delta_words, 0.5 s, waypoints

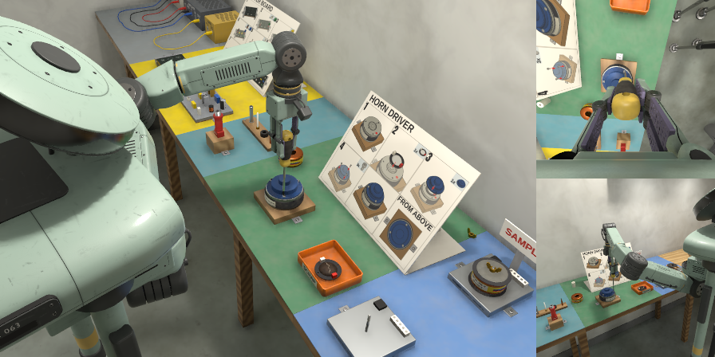R 43 689 1009, -1 100 0, -85 -1 -53, 31. Base. Camera 924, 0 62 79, 100 0 0

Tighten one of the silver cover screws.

R right 4 up 1 away 2 ccw 69 close 30 B500500500
